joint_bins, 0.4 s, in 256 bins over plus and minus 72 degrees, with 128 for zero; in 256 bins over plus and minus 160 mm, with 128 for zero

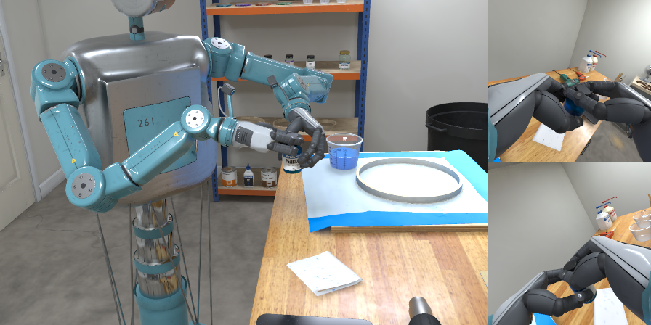R joints 49 7 -51 104 4 -55 115, 546 111 295, 31 91 -26, 95 -32 1, 0, tips 19 38 122, 18 51 121, 6 53 77. L joints 65 51 -63 118 39 -50 112, 539 100 256, 25 -79 -56, -95 -32 4, 34, tips 15 -21 124, 21 -69 125, 5 -71 125. Torso joints 396. Camera 1312 -589 660, -75 54 -37, 60 80 -4

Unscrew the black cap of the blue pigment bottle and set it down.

143 144 118 118 174 161 107 0 128 128 128 127 129 129 128 124 124 139 131 119 109 186 149 70 49 128 128 128 128 127 129 128 127 129 128
